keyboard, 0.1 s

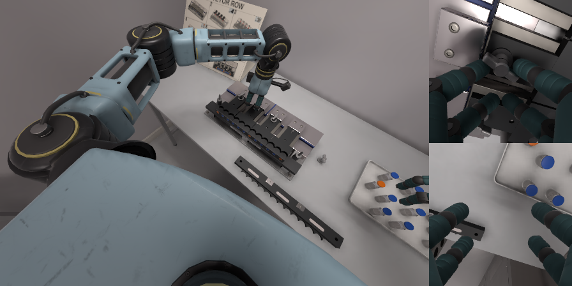R 484 355 28, 0 100 0, 94 0 -34, 56, tips 19 -36 131, 19 36 131, -19 36 131, -19 -36 131. L 154 443 394, -1 100 0, -40 0 -92, 20, tips 20 19 130, 19 -17 131, -19 -8 130, -19 9 130. Base. Camera 550, 0 90 44, 100 0 0

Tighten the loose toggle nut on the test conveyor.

R> x1 index 0 -2 0 middle 0 -1 0 ring 0 2 0 L> d1
